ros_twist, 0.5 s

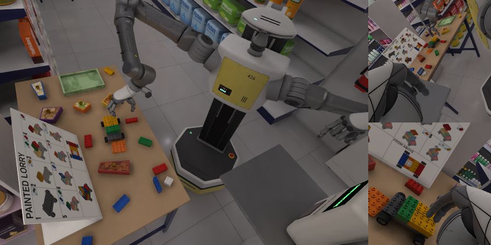R 451 -419 100, 1 0 -100, 77 -64 0, 72, tips 11 7 134, 26 95 135, 7 95 135, -11 44 72. L 269 397 379, 0 1 -100, -42 91 1, 55, tips 11 -2 134, 16 -100 136, 7 -47 80, -11 -44 71. Base. Camera 923 55 867, -60 -20 -77, -49 86 16

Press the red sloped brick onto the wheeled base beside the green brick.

right_twist: {linear: {x: -0.064, y: 0.023, z: -0.080}, angular: {x: 0.00, y: -0.01, z: -0.01}}
right_gripper: {position: 0.072}
right_thumb: {thumb_x: 0.000, thumb_y: 0.000, thumb_z: 0.000}
right_index: {index_x: 0.000, index_y: 0.000, index_z: 0.000}
right_middle: {middle_x: 0.000, middle_y: 0.000, middle_z: 0.000}
right_ring: {ring_x: 0.000, ring_y: 0.000, ring_z: 0.000}
left_twist: {linear: {x: 0.001, y: 0.000, z: 0.000}, angular: {x: 0.00, y: 0.00, z: 0.00}}
left_gripper: {position: 0.055}
left_thumb: {thumb_x: 0.000, thumb_y: 0.000, thumb_z: 0.000}
left_index: {index_x: 0.000, index_y: 0.000, index_z: 0.000}
left_middle: {middle_x: 0.000, middle_y: 0.000, middle_z: 0.000}
left_ring: {ring_x: 0.000, ring_y: 0.000, ring_z: 0.000}
cmd_vel: {linear: {x: 0.000, y: 0.000}, angular: {z: 0.000}}
